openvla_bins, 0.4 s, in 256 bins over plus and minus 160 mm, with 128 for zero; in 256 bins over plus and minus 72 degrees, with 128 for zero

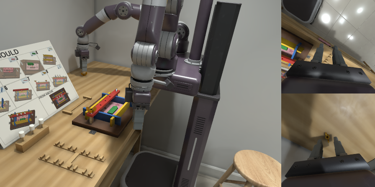R -354 -157 1288, -10 90 43, 47 42 -78, 38. L -10 92 670, -10 90 42, 9 43 -90, 32. Base. Camera 494, 9 -90 -43

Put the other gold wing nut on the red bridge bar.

129 144 139 129 121 123 103 128 128 128 128 128 128 86 128 128 128
